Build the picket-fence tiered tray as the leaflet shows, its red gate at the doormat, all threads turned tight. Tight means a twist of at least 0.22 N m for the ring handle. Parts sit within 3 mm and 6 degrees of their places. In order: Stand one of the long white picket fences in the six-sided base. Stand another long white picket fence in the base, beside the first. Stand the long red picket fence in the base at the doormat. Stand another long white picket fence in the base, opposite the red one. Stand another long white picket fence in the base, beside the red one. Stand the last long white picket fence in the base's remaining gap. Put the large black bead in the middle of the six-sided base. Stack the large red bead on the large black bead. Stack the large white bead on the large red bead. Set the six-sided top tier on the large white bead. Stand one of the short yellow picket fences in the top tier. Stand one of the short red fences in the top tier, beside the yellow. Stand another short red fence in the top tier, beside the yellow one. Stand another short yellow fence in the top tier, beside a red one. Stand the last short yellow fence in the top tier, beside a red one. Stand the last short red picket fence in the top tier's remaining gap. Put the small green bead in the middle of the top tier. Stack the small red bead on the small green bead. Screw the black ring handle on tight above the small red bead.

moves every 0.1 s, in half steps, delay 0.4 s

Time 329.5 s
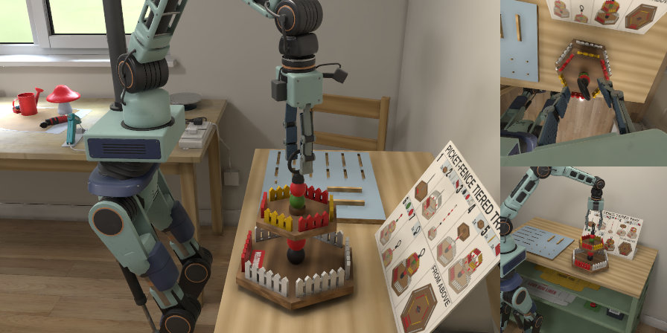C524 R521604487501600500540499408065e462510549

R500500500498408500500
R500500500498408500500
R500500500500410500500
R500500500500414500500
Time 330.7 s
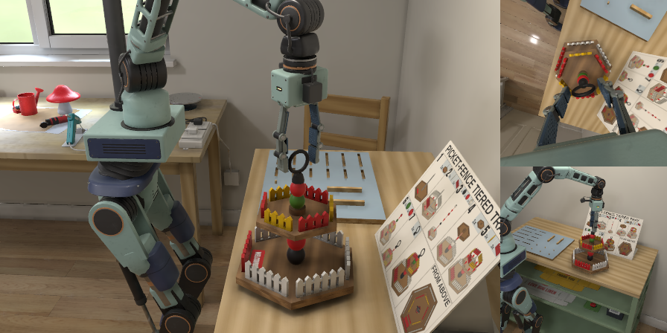C524 R521604487500600500584500554065e456512541

R500500500500504500476
R500500498500506500500
R500500498500518500500
R498500500500542500500
R500500500500564500500
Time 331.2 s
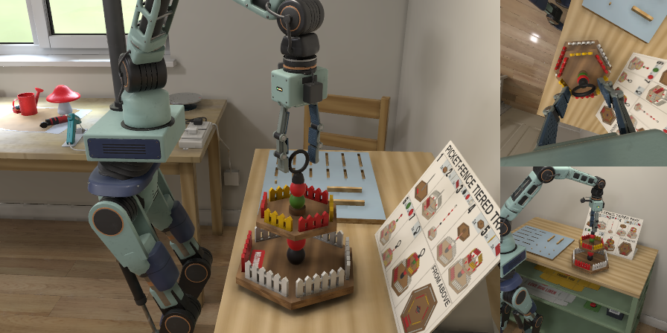C524 R521604487500600500583500556065e456512541

R500500500502578500500
R500500500502586500500
R500500500500590502500
R500502500500592502500
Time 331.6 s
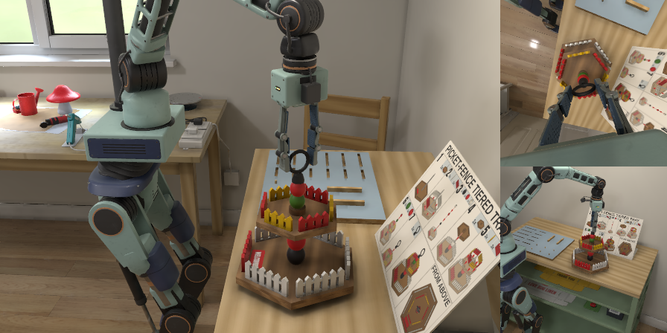C524 R521604487500600500591500541052e456512541

R500502500500592502500
R500502500502592502500
R500500500502592502500
R500500500502594502500
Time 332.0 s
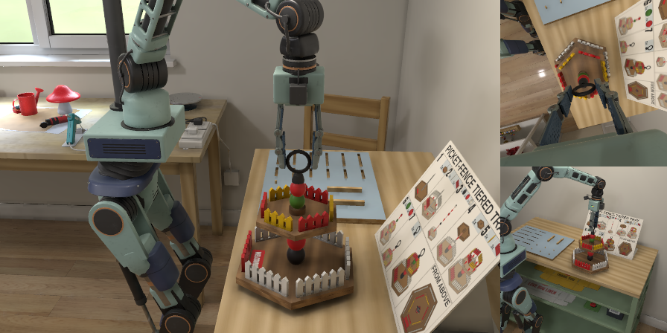C524 R521604487501600500598500479052e459511544

R500500500502592502500
R500500500502590500500
R500500500502592500500
R500500500502592500500
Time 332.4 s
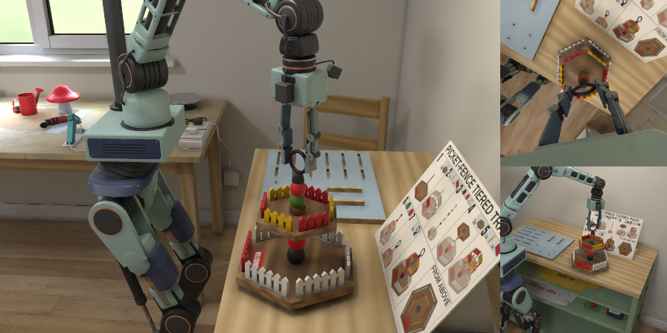C524 R521604487501600500562499421052e462510547

R500500500502592500500
R500500500502592500500
R500500500502592500500
R500500500502594500500
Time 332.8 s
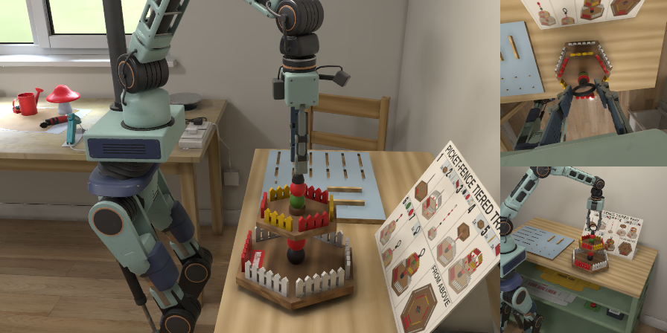C524 R521604487500600499498499400052e464510550

R500500500500592500500
R500500500500590500500
R500500500500590500500
R500500500500592500500
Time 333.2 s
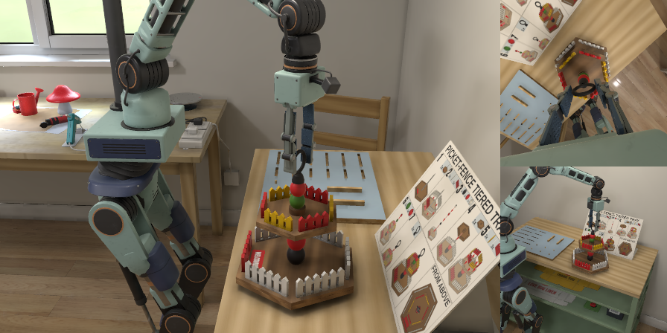C524 R521604487499600498434498425052e468511553

R500502500502594500500
R500502500502594500500
R500502500500592500500
R500500500500590502500
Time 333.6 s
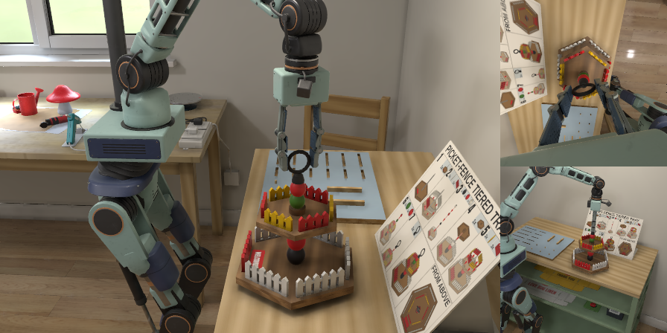C524 R521604487498600499401498483052e471512555

R500500500502592502500
R500500500502592500500
R500500500502592500500
R500500500502592500500
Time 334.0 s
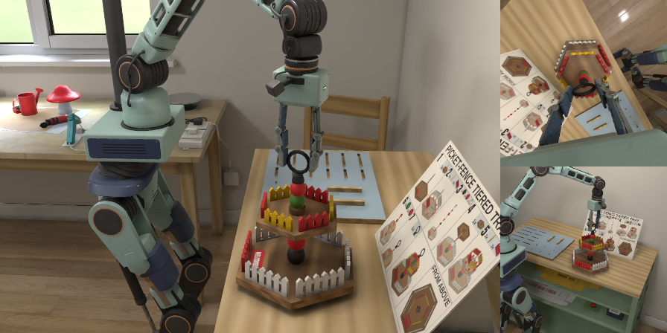C524 R521604487498600501413498550052e475514557

R500500500502592500500
R500500500502592500500
R500500500502592500500
R500500500502592500500
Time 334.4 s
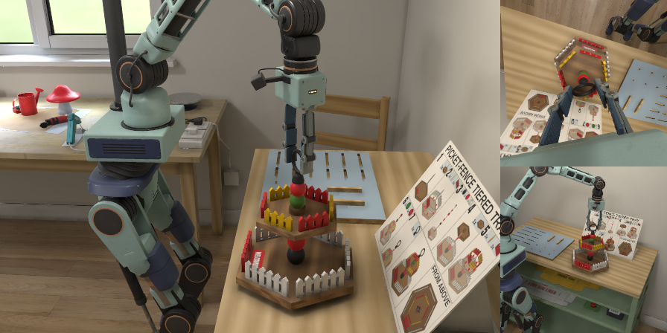C524 R521604487500600501465499594052e478515560

R500500500502592500500
R500500500502582500500
R500500500502570500513
R500500500500544500500
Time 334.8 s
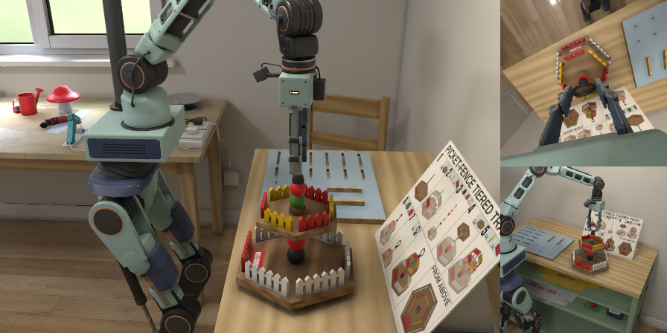C524 R521604487501600501533499594052e481516563

hold
R500502500500502500500
hold
R500500500500484500500
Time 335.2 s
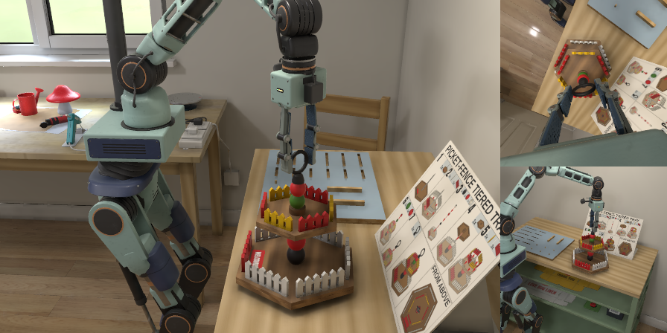C524 R521604487501600500581499558053e485518566

R500500500500464500500
R500500500500440500500
R500500500500420500500
R500498500500410500500
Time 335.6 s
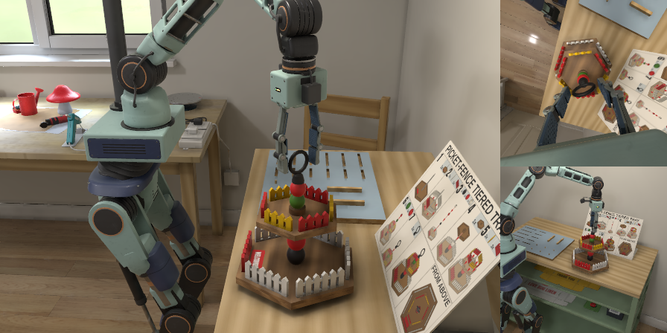C524 R521604487501600500586500552065e485519566

R500500500498408500500
R500500500498410498500
R500500500500410500500
R500500500500408500500
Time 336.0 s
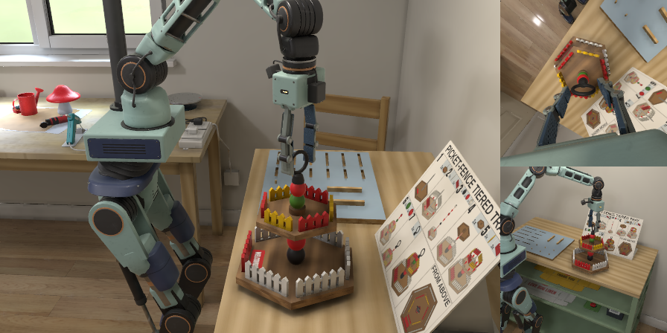C524 R521604487501600500557499582065e483517564

R500500500500408500500
R498498500500408500500
R500500500500408500500
R500500500500408498500
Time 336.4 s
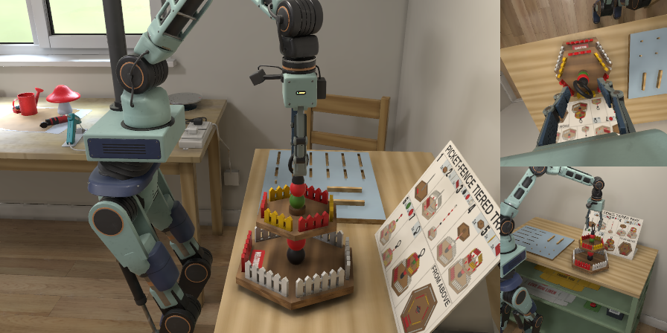C524 R521604487500600501492499600065e479515561

R500500500500410498500
R500500500500410500500
R500500500498408500500
R500500500498408500500
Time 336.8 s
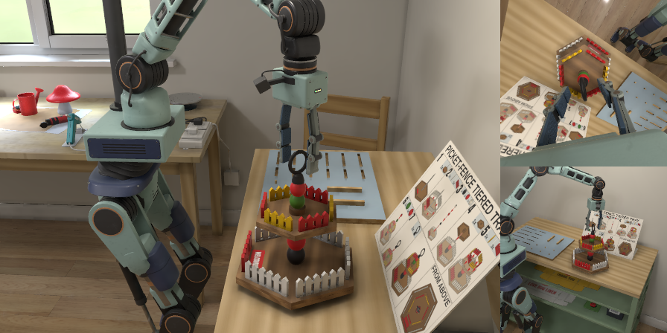C524 R521604487500600501429499571065e475514558

R498500500500410498500
R500500500500408498500
R500500500500410500500
R500500502500408500500
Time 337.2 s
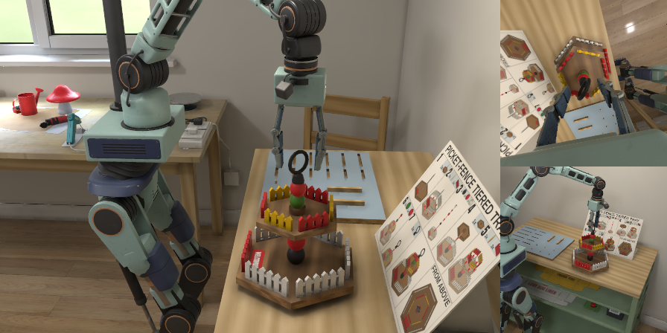C524 R521604487499600501400499510065e472513555

R500500500500408500500
R500500500498408500500
R500500500498410500500
R500500500500408500500
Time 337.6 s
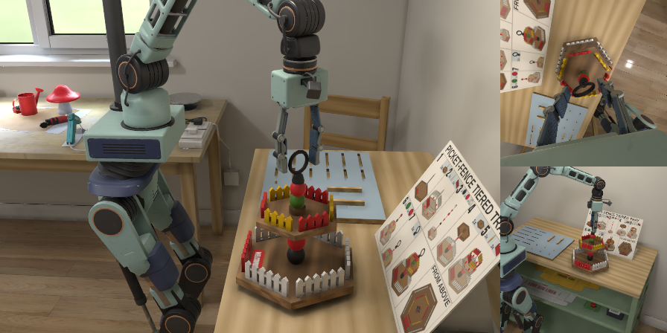C524 R521604487499600501416500445065e469512553

R500500500500408498500
R500500500500408498500
R500498500498420500500
R500498500498436500500
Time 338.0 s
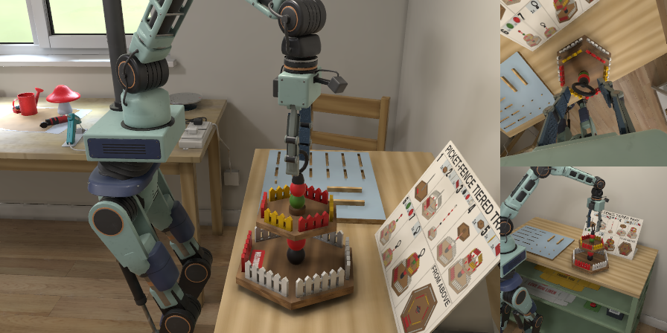C524 R521604487499600500471499404065e466511550

R502500500500456500500
R500500500500476500500
R500502500500490500500
hold
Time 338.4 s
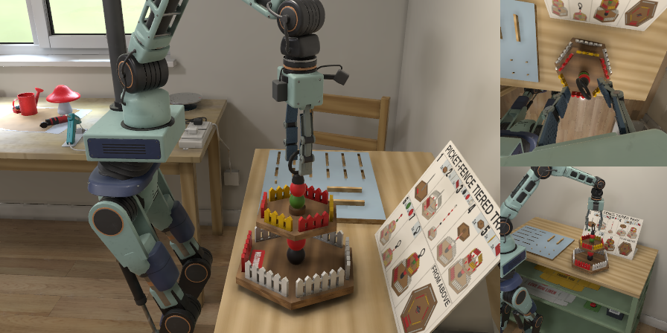C524 R521604487499600499536500407065e463511548

R500500500500500500500
hold
hold
R500494500500498500465
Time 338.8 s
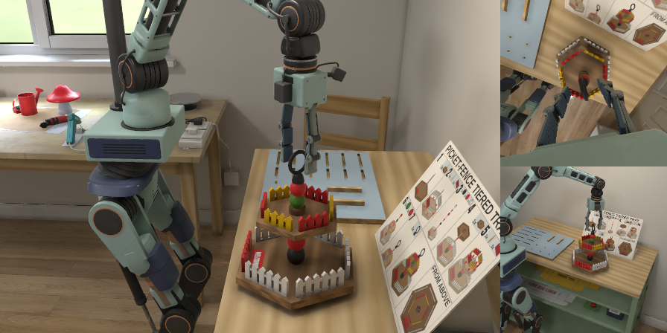C524 R521604487499600499556500417065e462511547

R500486498500494500500
R502484498500494500460
R500492500500498500460
R500498500500500500460
R500500500500500500466
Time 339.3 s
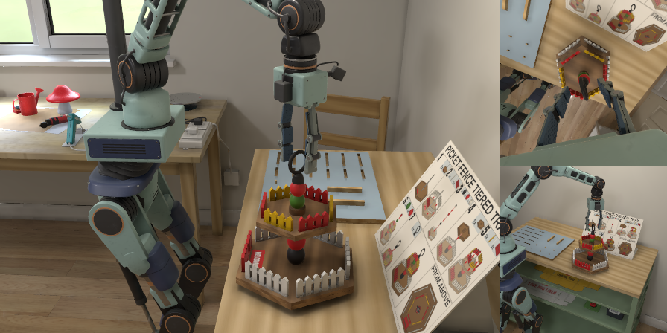C524 R521604487499600499556500417065e462511547

hold
hold
hold
hold
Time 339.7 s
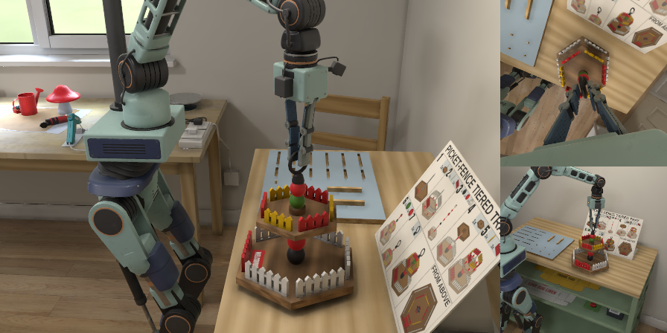C524 R522602486500600499558499419013e462510548

R500500500500512500500
R500500500500534500500
R500500500500560500500
R500500500500578500500
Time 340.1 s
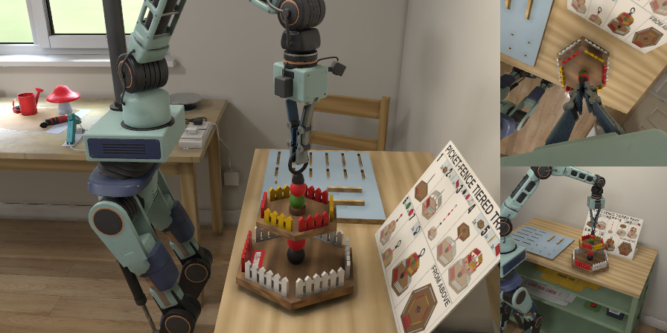C524 R521602487499600499559500419007e462510547

R500500500500588500500
R500500500500590500500
R500500500500592498500
R500500500500592498500
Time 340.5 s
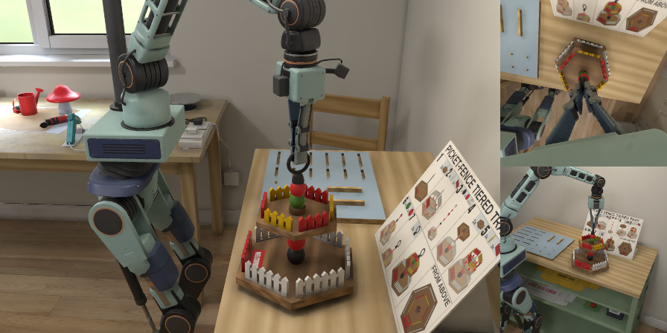C524 R521602487499600499529499404006e463510549

R500500500500592498500
R500500500500592500500
R500500500500592500500
R500500500502590500500
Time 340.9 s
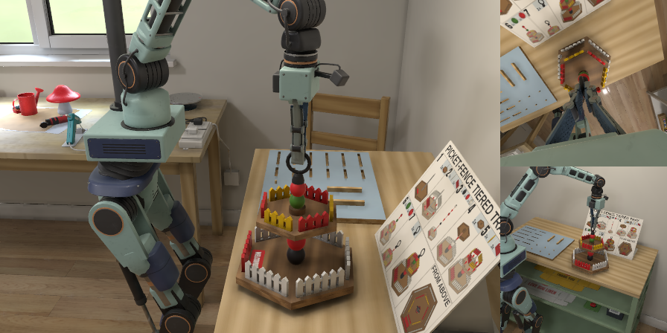C524 R521602487499600499471499404006e465510551

R500500500502578500500
R500500500500564500500
R500500500500544500500
R500500500500528500500
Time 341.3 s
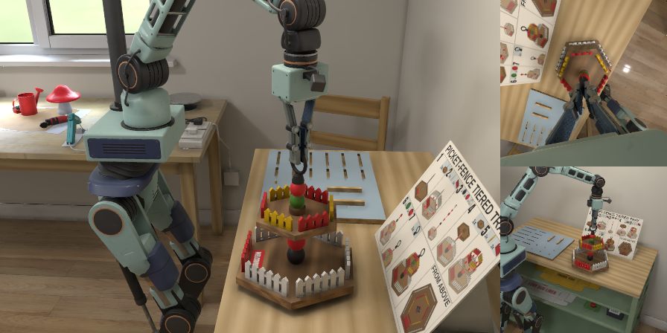C524 R521602487499600499412499452006e468511554

R500500498500516500500
hold
hold
R500504500500510500500
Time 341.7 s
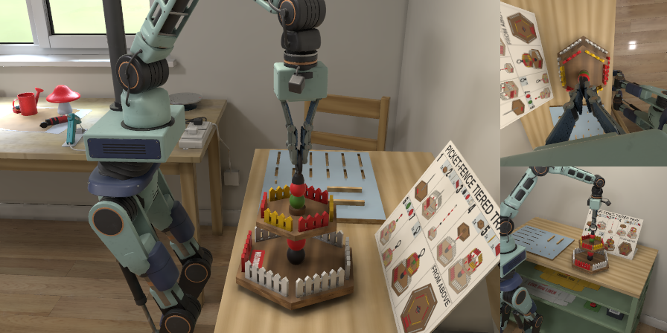C524 R521602487499600500401499490006e470511555

R500506500500522500500
R500508500500526500500
R500508498500524500500
R500508498500516500500
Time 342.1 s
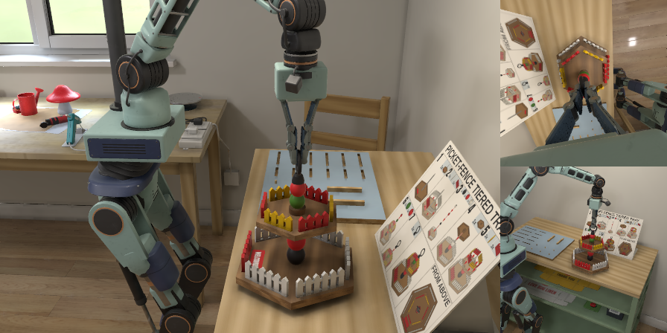C524 R521602487499600500400499497006e471512556

hold
hold
R500502498500500500500
hold
